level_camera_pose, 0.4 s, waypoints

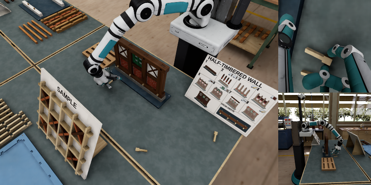R -223 988 801, 21 94 26, -94 27 -23, 76, tips 0 -94 145, 21 -7 147, -13 -16 94, -13 18 147, -103 -34 136. Base. Camera 1007, -1 81 59, 100 1 0
R444747450521594526406527477076t500500500i500500500m500500500r500500500l500500500 B500500500

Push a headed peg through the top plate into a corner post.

R444747450521594526406527477069i489503496r506491497
